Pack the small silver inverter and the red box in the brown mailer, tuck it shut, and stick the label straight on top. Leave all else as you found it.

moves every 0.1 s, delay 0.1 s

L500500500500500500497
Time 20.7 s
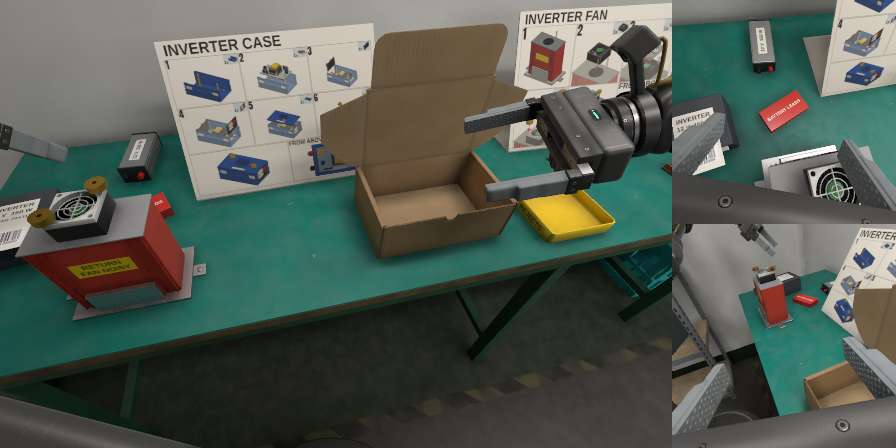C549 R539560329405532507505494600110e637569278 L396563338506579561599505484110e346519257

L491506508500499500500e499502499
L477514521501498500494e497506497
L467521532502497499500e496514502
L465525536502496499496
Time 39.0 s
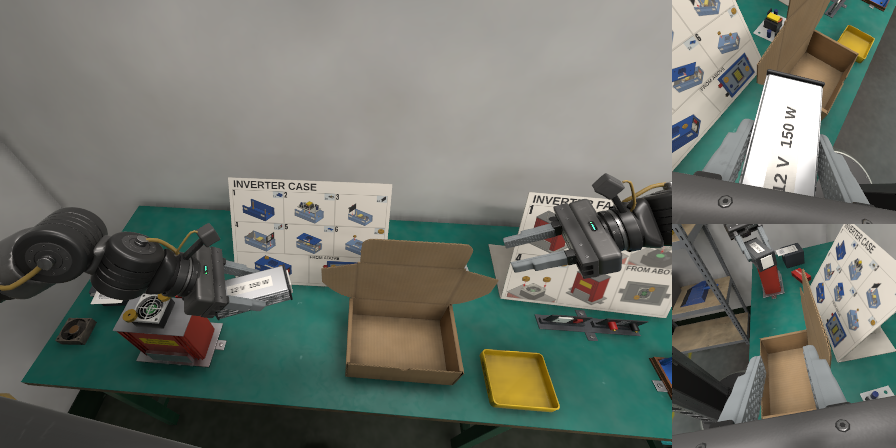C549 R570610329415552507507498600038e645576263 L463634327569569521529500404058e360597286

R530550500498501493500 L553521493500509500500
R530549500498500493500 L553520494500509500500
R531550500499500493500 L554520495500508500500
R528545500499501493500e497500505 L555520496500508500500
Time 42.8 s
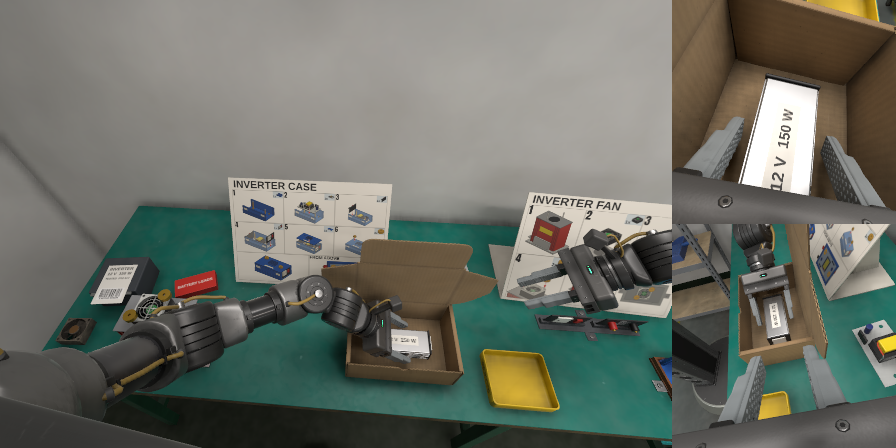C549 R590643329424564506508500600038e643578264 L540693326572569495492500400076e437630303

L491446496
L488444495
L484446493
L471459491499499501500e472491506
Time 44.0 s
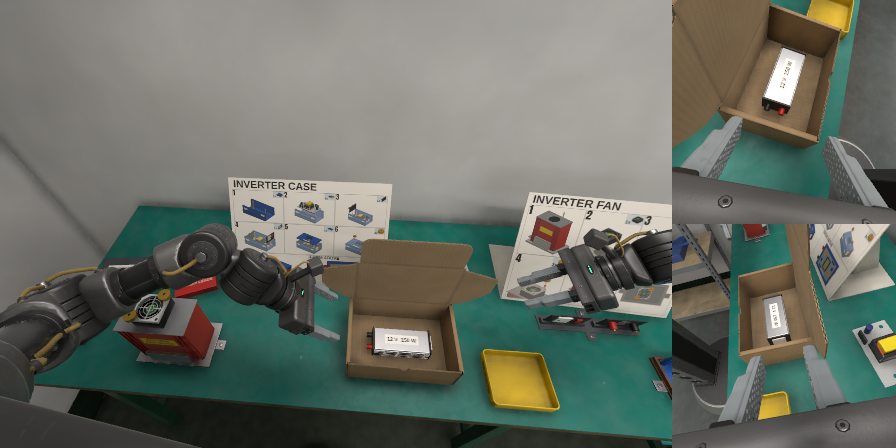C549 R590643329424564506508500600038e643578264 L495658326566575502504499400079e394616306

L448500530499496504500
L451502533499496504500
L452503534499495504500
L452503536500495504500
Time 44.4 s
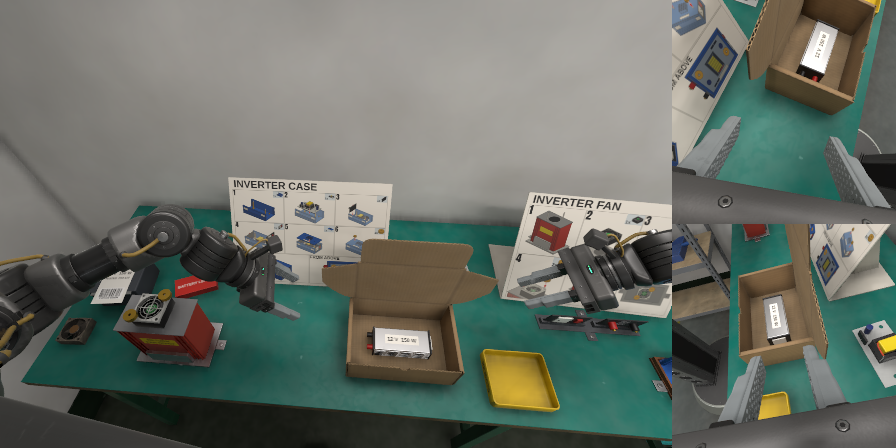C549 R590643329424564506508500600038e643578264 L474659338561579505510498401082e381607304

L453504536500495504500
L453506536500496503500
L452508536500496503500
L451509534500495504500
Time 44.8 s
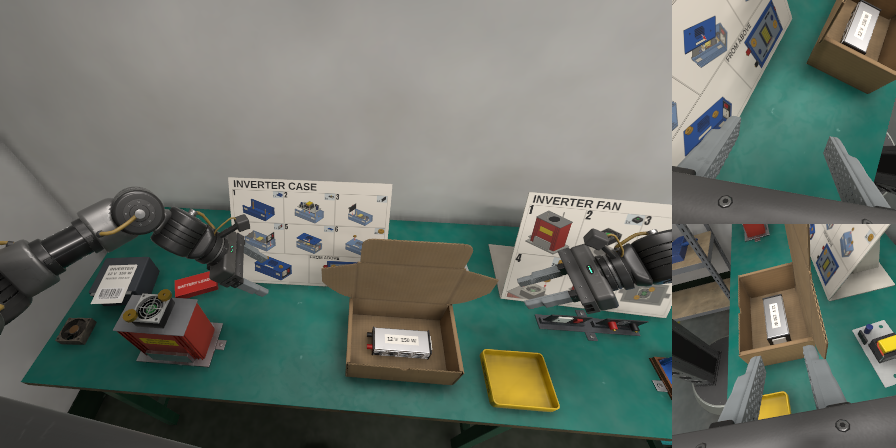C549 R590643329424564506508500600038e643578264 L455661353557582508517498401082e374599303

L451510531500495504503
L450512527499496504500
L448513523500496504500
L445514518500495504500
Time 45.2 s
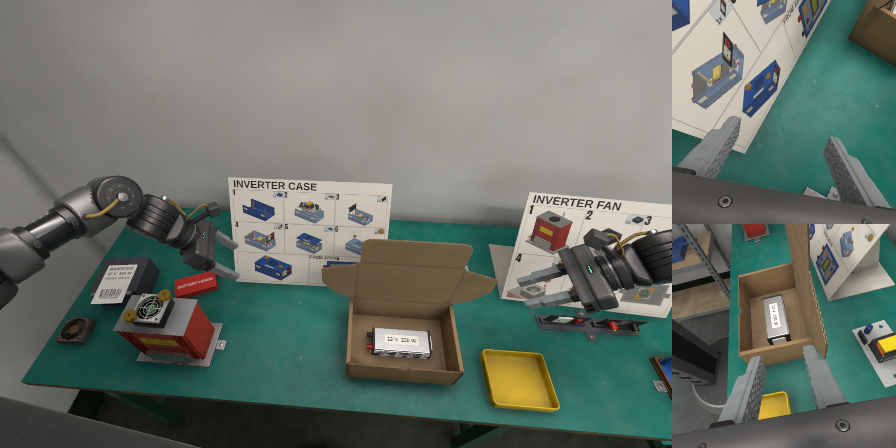C549 R590643329424564506508500600038e643578264 L435665365552584511523498403085e371595304

L444515513500495503500
L444516507500496503500
L443517501500496503500
L443518494500497503500
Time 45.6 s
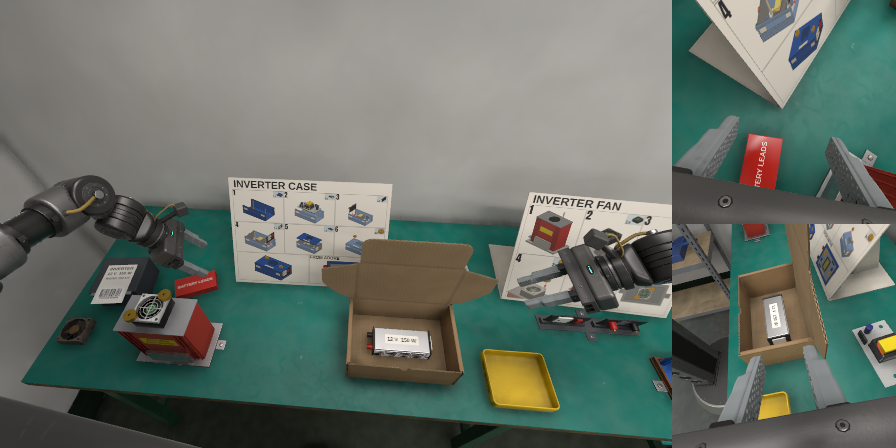C549 R590643329424564506508500600038e643578264 L412671370548587514528499404085e369591304

L449516491500497503500
L467510493
hold
L499500500
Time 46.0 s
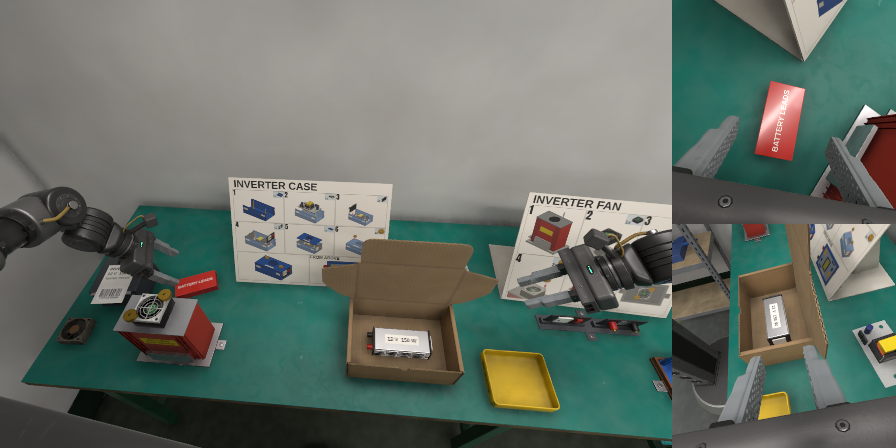C549 R590643329424564506508500600038e644578264 L395677367545588515532500405085e366590301

hold
hold
L505519501
L509537502
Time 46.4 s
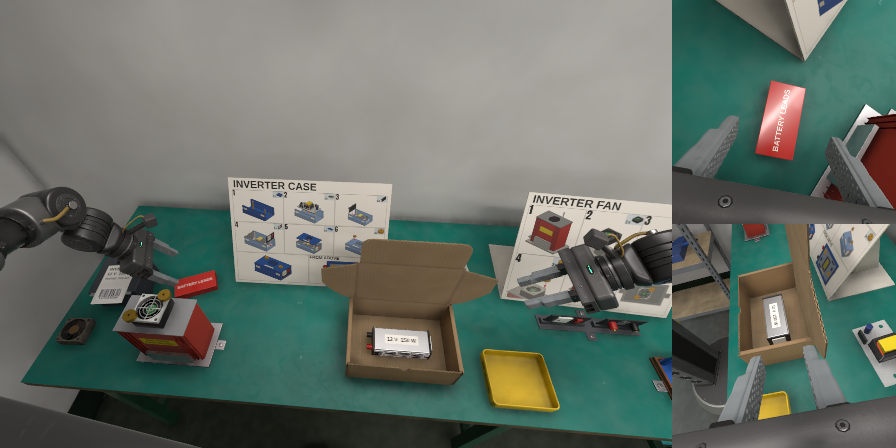C549 R590643329424564506508500600038e643578264 L395677367545588515532500405085e365590301

L513546503499499501500
L512542505e526516516
L510534503e523511515
L506525502e519509512
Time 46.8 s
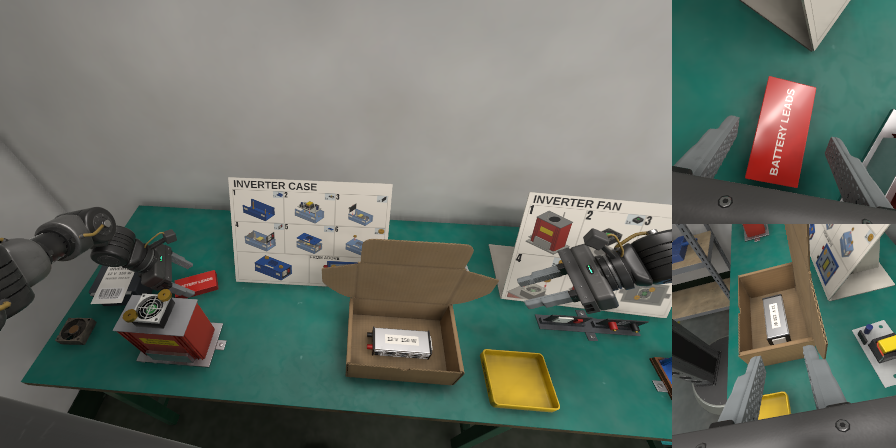C549 R590643329424564506508500600038e643578264 L400695368544588515532499405085e375597306

L503514501e512506506
hold
L500501500
L500501500500500500460
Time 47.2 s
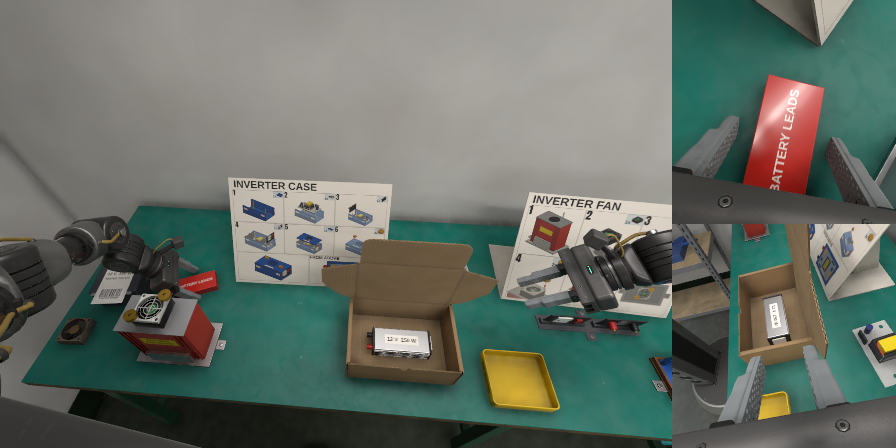C549 R590643329424564506508500600038e643578264 L401700369544589515532500405085e381600310

L500500500500500500460
L500499500500500500460
L499500499500500500460
L500500499500500500460
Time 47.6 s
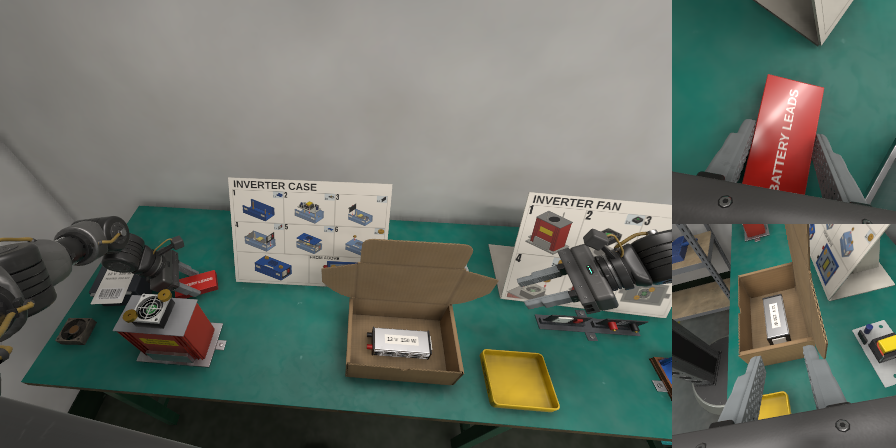C549 R590643329424564506508500600038e643578264 L401700369544589515532500405055e380600310

L500500500500500500490
L500500500500500500490
L500500500500500500490
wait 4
L500482501501501500500e483486495
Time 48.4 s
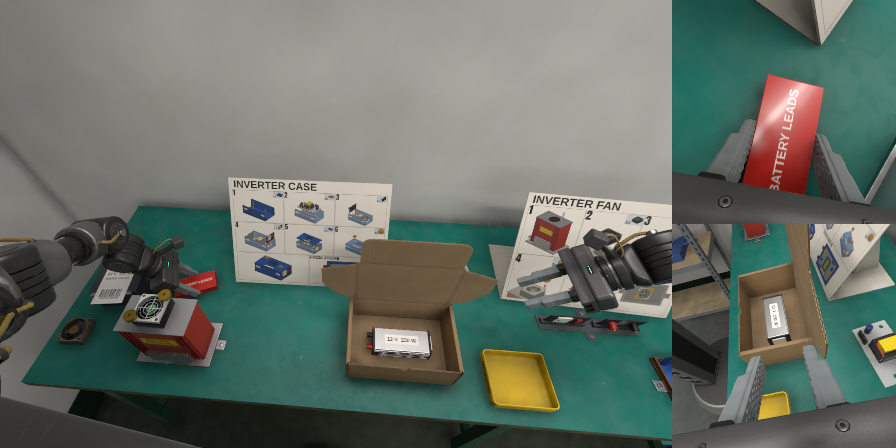C549 R590643329424564506508500600038e643578264 L401700369544589515532500405054e380600310

L503464501
L512453503500502499500
L524454505500502499500
L534458505500503499500
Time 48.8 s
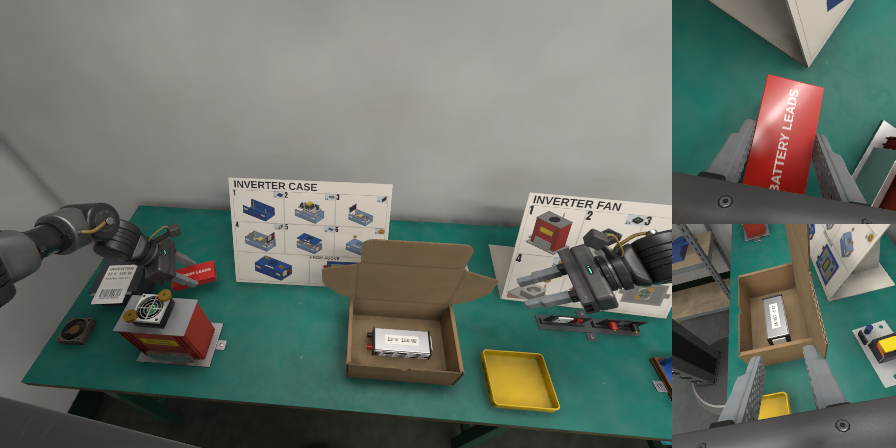C549 R590643329424564506508500600038e644578264 L403688370544588515531501405054e372593307

L541462502500504500500
L544468494500504500500
L546472487500504500500
L546478479499505499500
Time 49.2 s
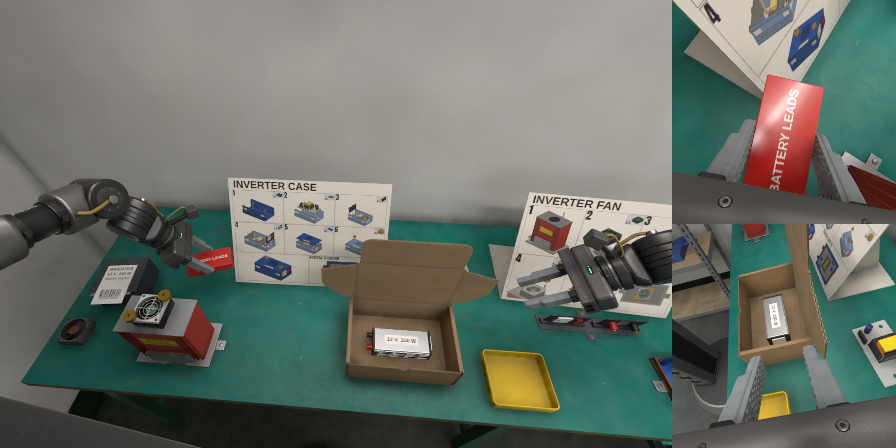C549 R590643329424564506508500600038e643578264 L420672369545589513526501404054e369587307

L546483475500505499500
L546490472500505499500
L547494470500505500500
L546497469499505500500
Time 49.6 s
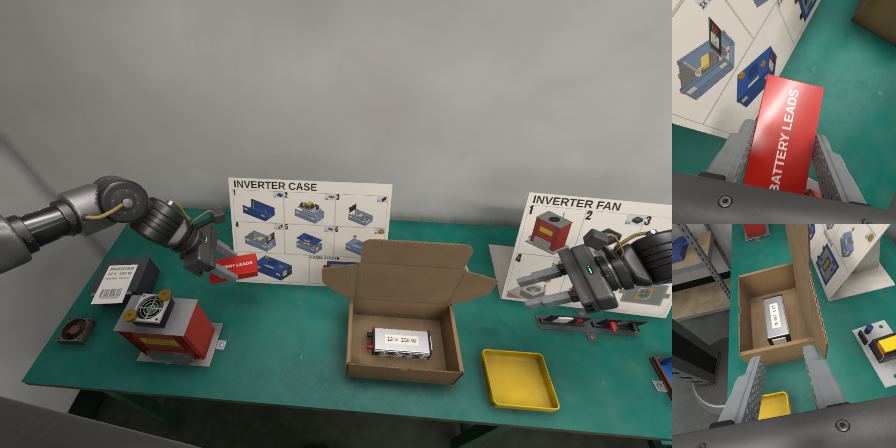C549 R590643329424564506508500600038e643578264 L439666359546588510520501402054e369587307

L546499469500504500500
L546502468500504499500
L546503468500504499500
L546504470499505499500
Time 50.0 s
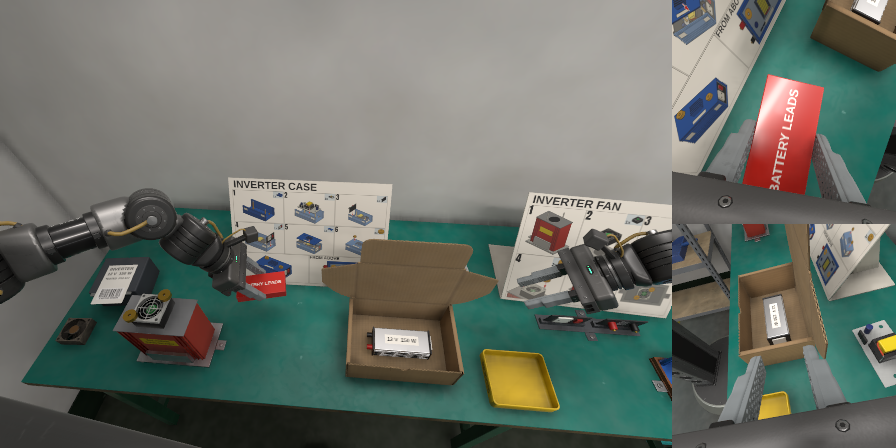C549 R590643329424564506508500600038e643578264 L458666346546588507514501401054e374592309

L547504472500505500500
L549505473500505500500
L550504475500504500500
L550504477500504500500
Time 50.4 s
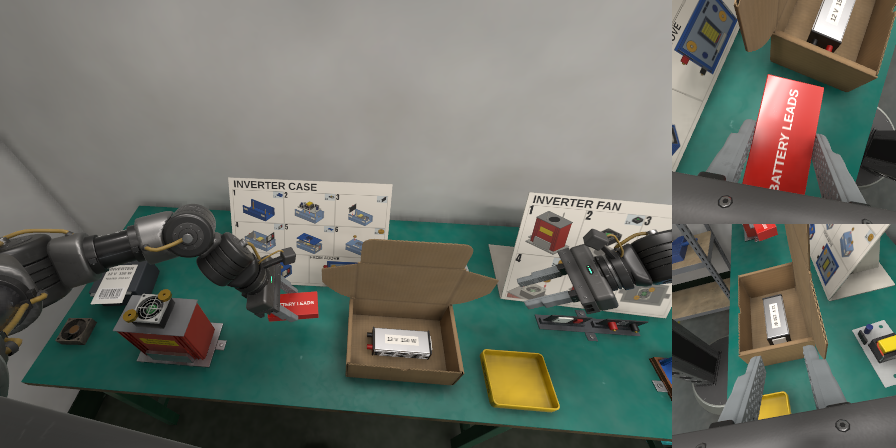C549 R590643329424564506508500600038e643578264 L477668335547588504507500400054e385600313

L551503479500504500500
L552503482500504500500
L552503484500504500500
L553502487500504500500
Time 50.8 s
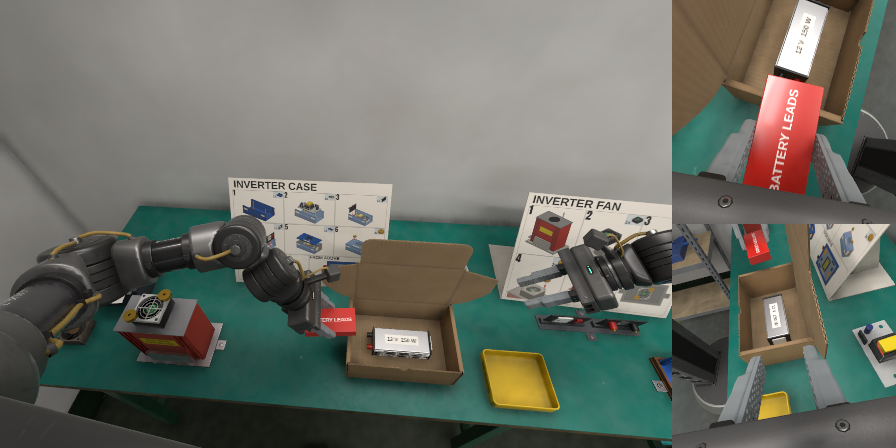C549 R590643329424564506508500600038e643578264 L499669326547588501502500400054e402607319

L554501489500504500500
L555499493500504500500
L554498495500504500500
L554497498500504500500
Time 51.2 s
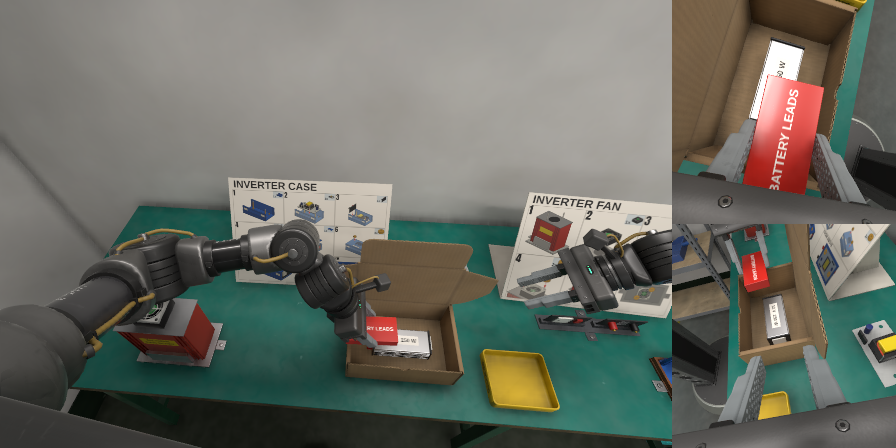C549 R590643329424564506508500600038e643578264 L521670322547588498496500400054e424610323

L551496500501504499500
L532497500
L512498500
L500499500500500500500
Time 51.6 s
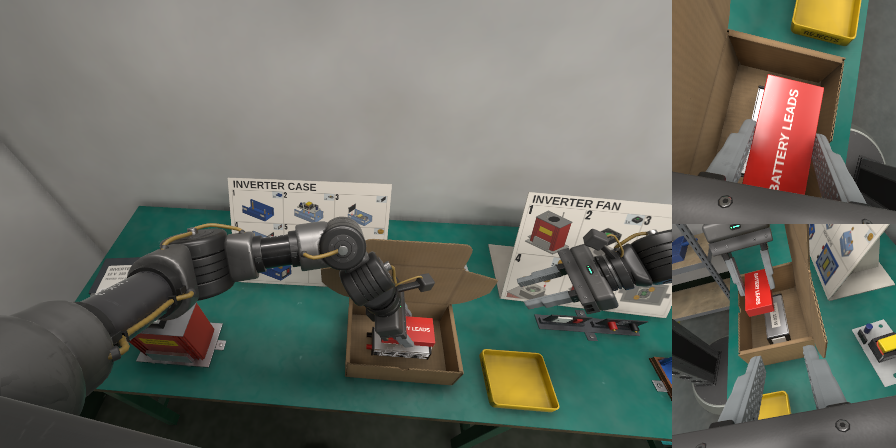C549 R589643329424564506508500600038e643578264 L537669322547588496492500400054e442608324

hold
hold
L500517505500499500500
L500534509
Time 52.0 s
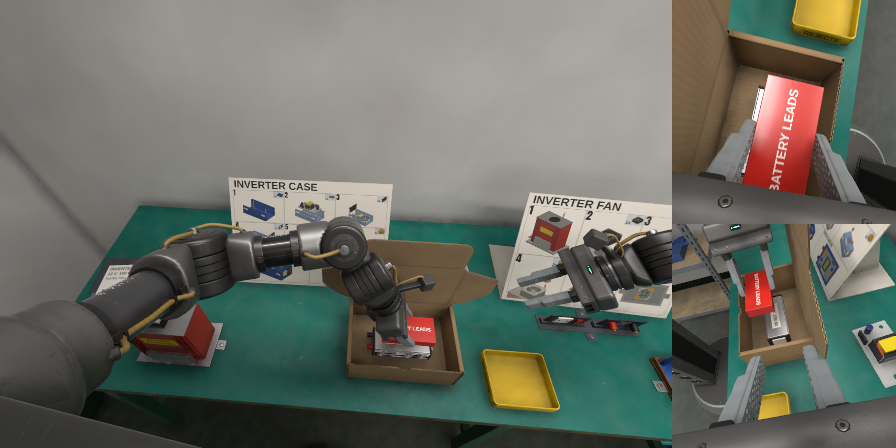C549 R590643329424564506508500600038e643578264 L538669322547588496491500400054e444608324

L499542509
L498538507
L499529503500499500500
L499520501
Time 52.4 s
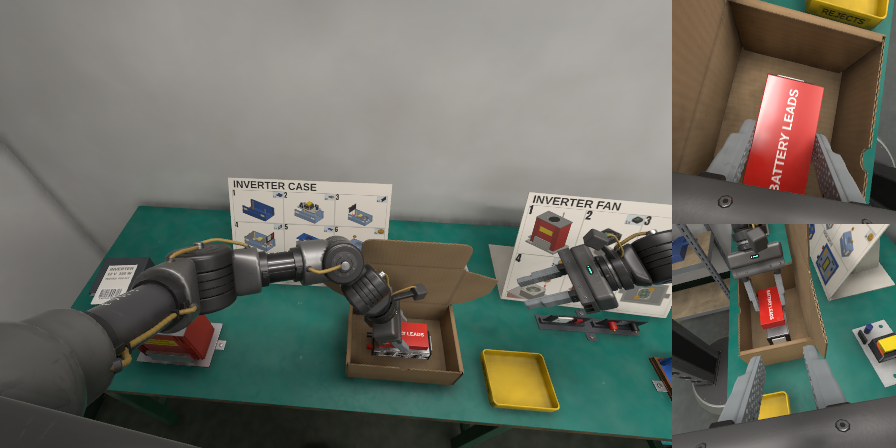C549 R590643329424564506508500600038e643578264 L537685326547588496492500400054e444613320

L500510499
L500503500500500500519
hold
hold
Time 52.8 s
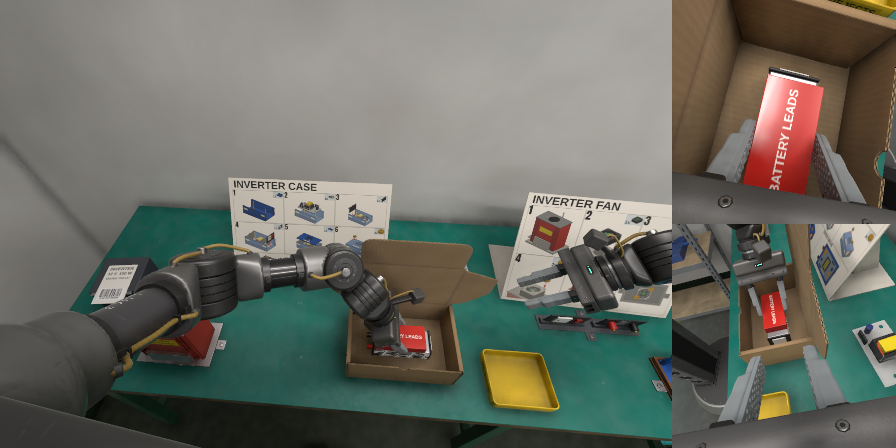C549 R590643329424564506508500600038e643578264 L538689326547588496493500400054e445615319

hold
hold
hold
hold
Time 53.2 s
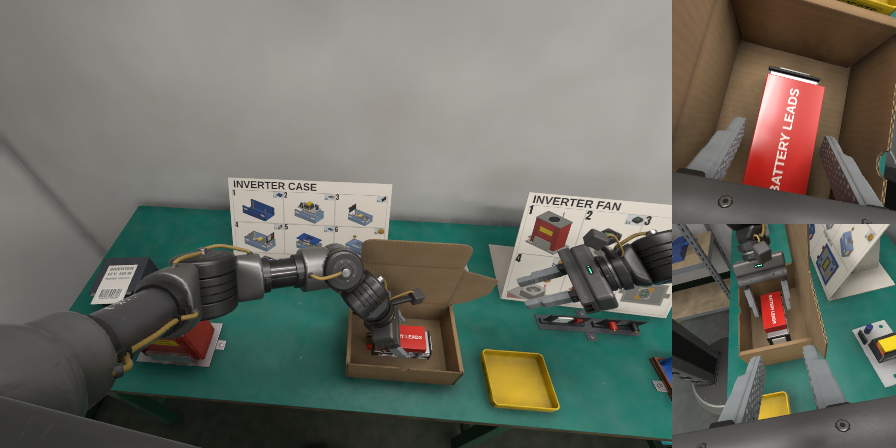C549 R590643329424564506508500600038e643578264 L537689326546588496493500400073e445615319

hold
L499483500
L498465500
L496453499501501499500
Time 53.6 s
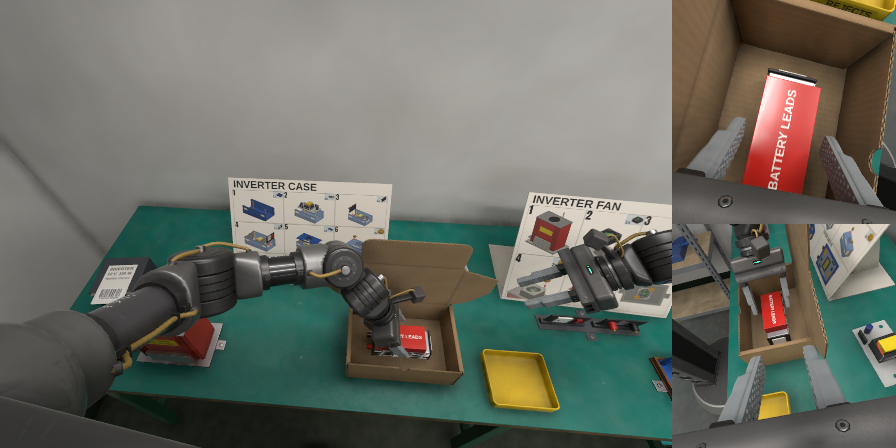C549 R590643329424564506508500600038e643578264 L537685326547588496493500400073e444614319

L492453496500501499497
L484454496500500498500
L475458497499500497491
L466464501499500494500
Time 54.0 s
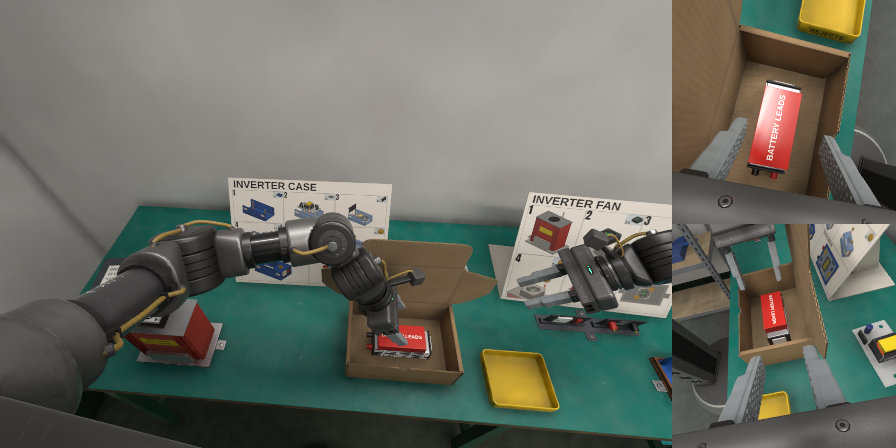C549 R590643329424564506508500600038e643578264 L533666325549587497493501400064e439608325

L459472504499501492493
L454477506499501490500
L453478506498500490494e436498486
L453477506498500490500
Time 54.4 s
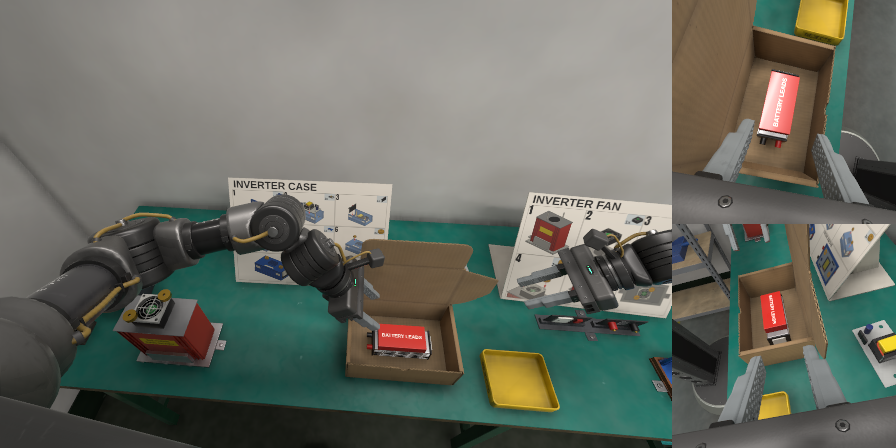C549 R590643329424564506508500600038e643578264 L519655326557582496492501400057e418604326

L454478506499500490493
L453478507499500489500
L453478507499500489494
L453477507499501490500
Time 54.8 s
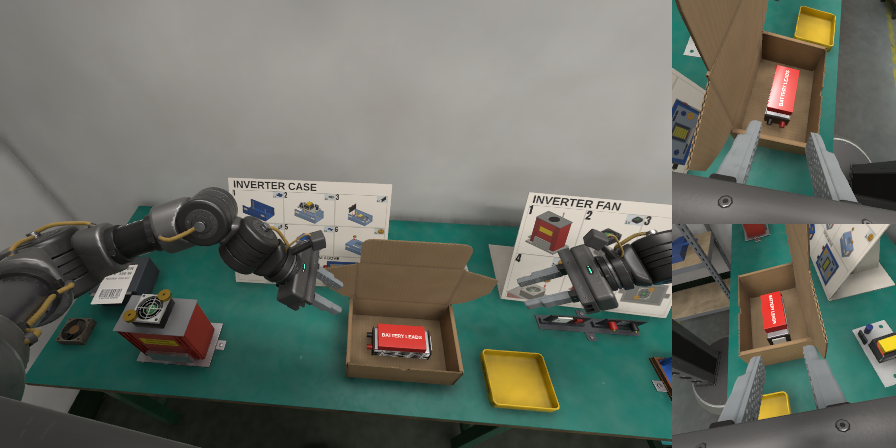C549 R590643329424564506508500600038e643578264 L497645329569572495493500400038e393601318

L456478506497498490500
L472486504483486495500
L489495501468473500500
L499499500459466502500
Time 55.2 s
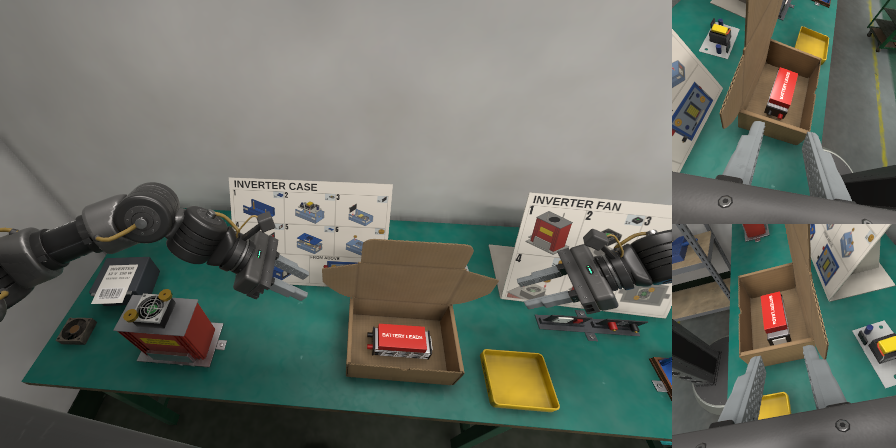C549 R590643329424564506508500600038e644578264 L483638331576564494505485401038e376595308

L501501500458465503500
L501500500457464503500
L500500500458464503500
L499500500458464503500
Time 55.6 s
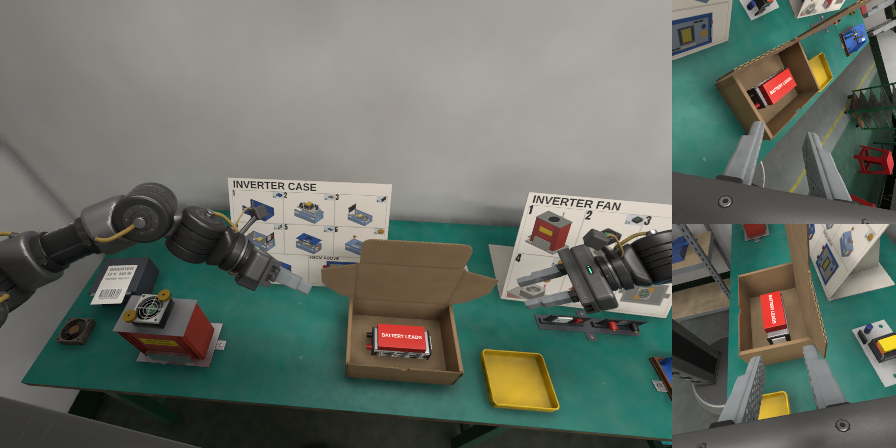C549 R590643329424564506508500600038e643578264 L483638331577564494549436440038e375596307

L499500500458464504500
L500500500457464504500
L501500500457464503500
L500500500458465503500
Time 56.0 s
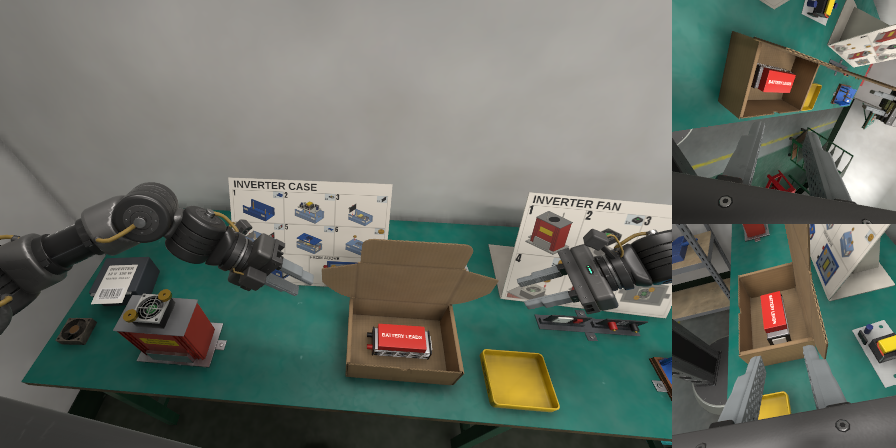C549 R590643329424564506508500600038e643578264 L483638331576565494565425514038e376598307

L500500499458465503500
L500500499458465503500
L500500500457464503500
L500500500457464504500
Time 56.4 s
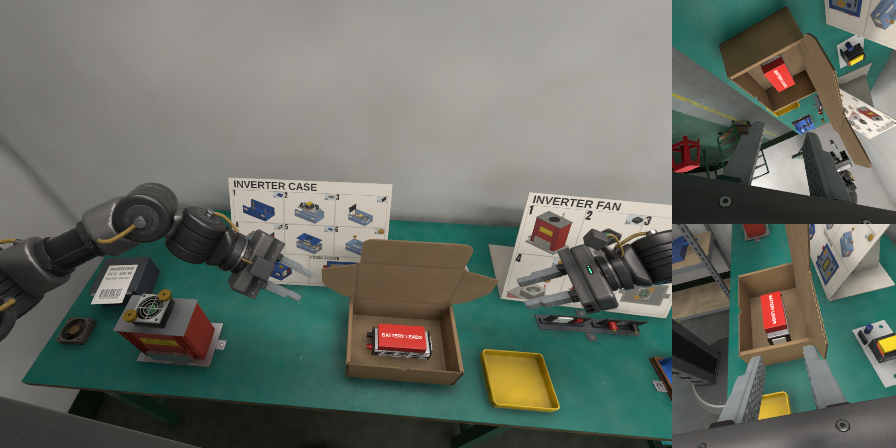C549 R590643329424564506508500600038e643578264 L483638331576564494543457579038e377600306

R500501502 L500501503460466504500
R499505513 L502509518474478502500
R498509524 L505518534
R497511532500499500500e479494535 L507523544
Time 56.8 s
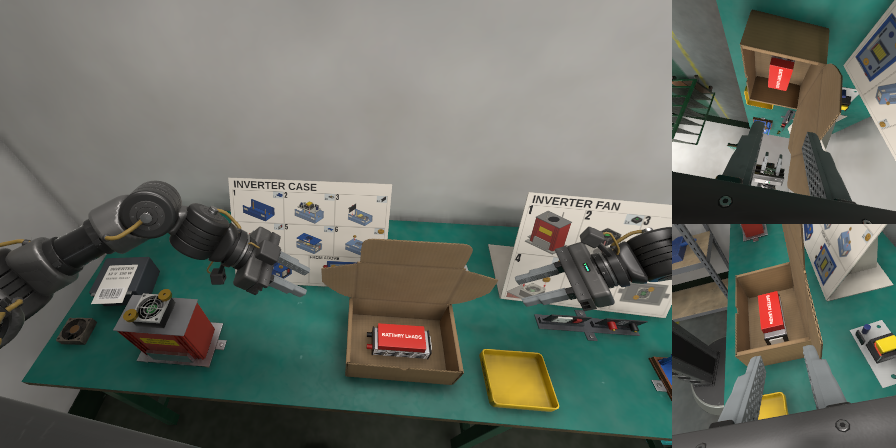C549 R589644332424564506508500600038e642579267 L484640336576564494508500600038e378601307

R497512531e480490536 L506522544
R499507520 L504514528
R500502506 L501505510
hold
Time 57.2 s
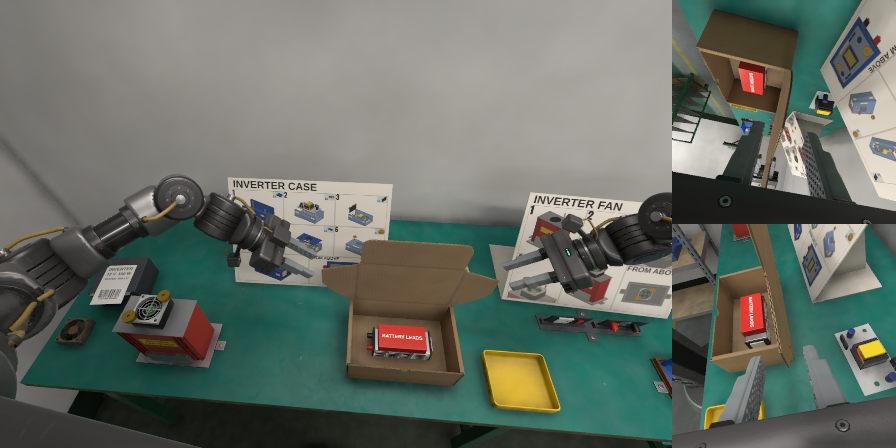C549 R589648341423564505507500600038e634576278 L486648349576564493508501600038e387603311

hold
hold
hold
R499501502
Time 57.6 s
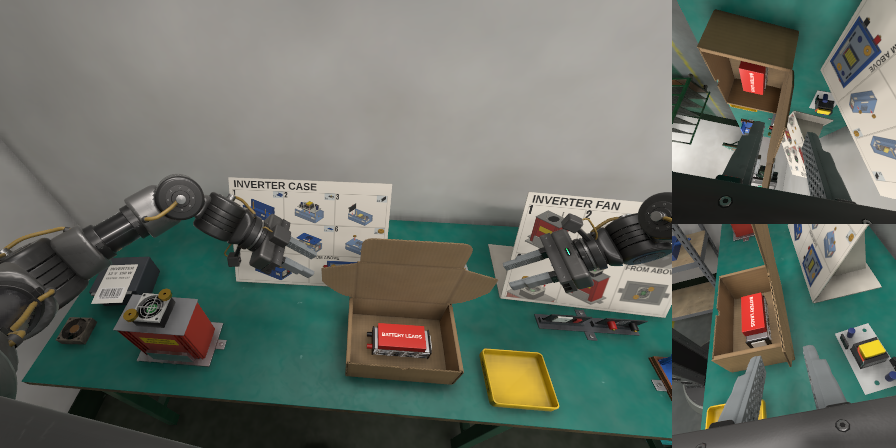C549 R589647342424564506507500600038e634576279 L486647350576564494508500600038e387603313

R499501502 L500501501
L499500501
R500500500
hold
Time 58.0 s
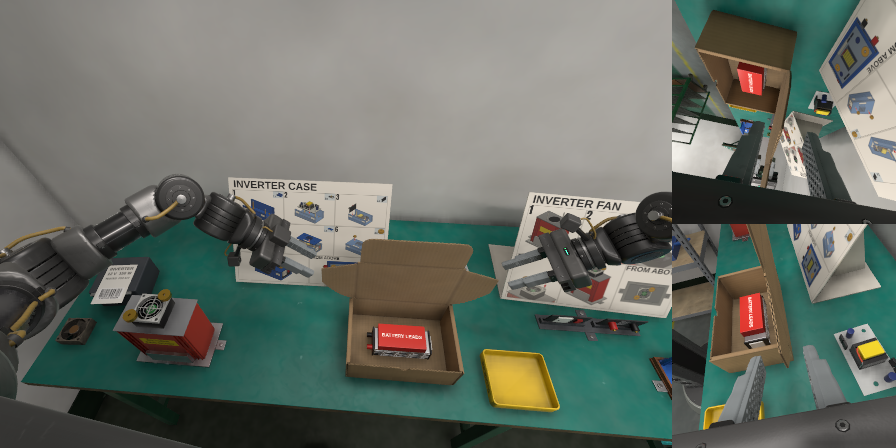C549 R589648342424564506507500600038e634576280 L486648350576564494508500600038e388603313

hold
R488510500500500500493e499504501 L511509498500500500494
R477520500499500500485e494509502 L522518496499500500487
R473524500 L528522496
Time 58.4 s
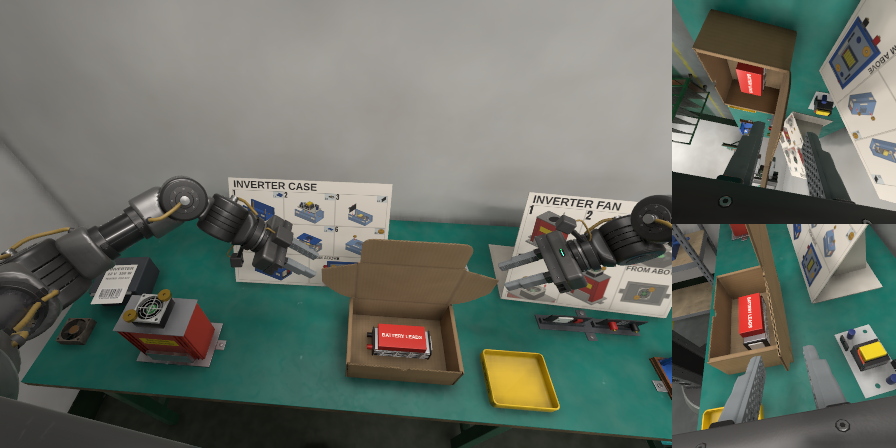C549 R586650342424564505507500600037e634576280 L488650350576564494508500600030e389604313

R476522501500501500481 L527521498500500500491
R479518501 L524519498
R484513500 L519516497
R491507500 L511509498
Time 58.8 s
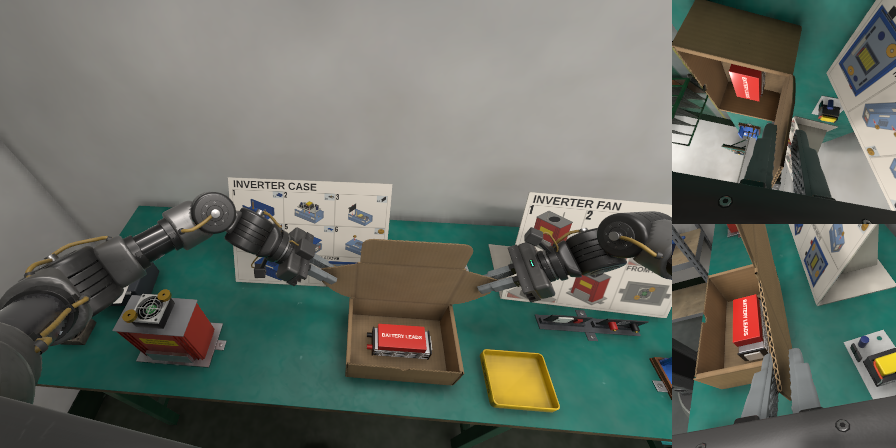C549 R576659342424564506508501600012e630582281 L499658348576564493508501600016e398610314

hold
L500500500
R500499500500500500488 L500500500500499500484
hold
